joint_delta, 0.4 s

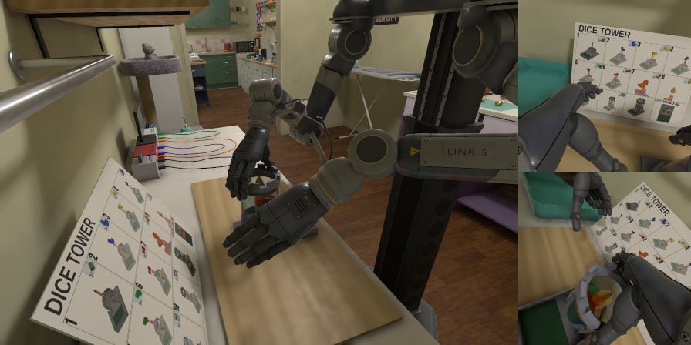R joints 13 26 -40 103 29 -85 0, 450 3 166, -9 10 -99, 76 65 0, 96, tips 12 -34 108, 21 128 109, 4 123 115, -13 123 111, -29 118 91. L joints 72 67 -108 111 25 -41 104, 515 179 182, 28 -58 -77, -90 -44 1, 96, tips 15 24 117, 21 -117 117, 4 -118 119, -13 -118 115, -28 -113 96. Torso joints 631. Base. Camera 628 560 502, -27 -85 -46, -95 32 -4

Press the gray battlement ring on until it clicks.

R486543516519521453534500t502503503i500495504m500500500r500501500l500501498 L500499499499499501500500t500500500i500500500m500500500r500500500l500499498 B500500500
